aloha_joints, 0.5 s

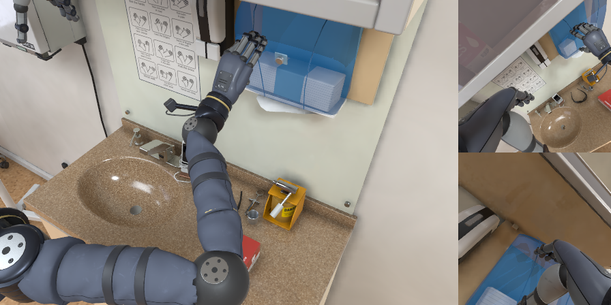R joints 102 69 -91 113 -22 -47 105, 648 -321 626, 98 -3 -18, 18 -1 98, 94, tips 15 -7 124, 21 101 126, 4 101 125, -13 101 122, -28 101 104. L joints 156 8 -90 70 116 -103 65, 372 -31 744, 0 0 -100, -100 0 0, 96, tips 15 12 123, 21 -106 124, 4 -106 125, -13 -107 122, -28 -104 102. Torso joints 868. Camera -34 -695 1042, 63 39 -67, 53 -85 0
[2.730, 0.134, -1.572, 1.220, 2.033, -1.800, 1.142, 1.00, 0.015, 0.012, 0.123, 0.021, -0.106, 0.124, 0.004, -0.106, 0.125, -0.013, -0.107, 0.122, -0.028, -0.104, 0.102, 1.778, 1.211, -1.590, 1.968, -0.378, -0.826, 1.833, 0.97, 0.015, -0.007, 0.124, 0.021, 0.101, 0.126, 0.004, 0.101, 0.125, -0.013, 0.101, 0.122, -0.028, 0.101, 0.104, 0.868]

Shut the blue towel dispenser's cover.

[2.732, 0.129, -1.572, 1.206, 2.034, -1.806, 1.134, 1.00, 0.015, 0.012, 0.123, 0.021, -0.106, 0.124, 0.004, -0.106, 0.125, -0.013, -0.107, 0.122, -0.028, -0.104, 0.102, 1.845, 1.119, -1.631, 1.811, -0.296, -0.741, 1.810, 0.97, 0.015, -0.007, 0.124, 0.021, 0.101, 0.126, 0.004, 0.101, 0.125, -0.013, 0.100, 0.122, -0.028, 0.101, 0.104, 0.865]
